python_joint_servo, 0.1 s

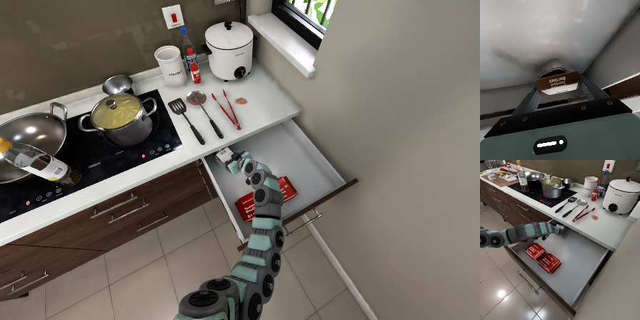R joints -38 5 19 20 78 -21 125, 589 368 773, 15 78 -61, -98 20 1, 87. Torso joints 268. Base. Camera 271 40 1578, 38 29 -88, 61 -79 0
arm.servo_j([-0.669, 0.091, 0.338, 0.345, 1.368, -0.366, 2.186])
arm.gripper.move(0.087)
torso.move(0.268)
base.move(0.000, 0.000, 0.000)

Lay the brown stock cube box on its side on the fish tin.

arm.servo_j([-0.700, 0.098, 0.329, 0.334, 1.338, -0.360, 2.177])
arm.gripper.move(0.084)
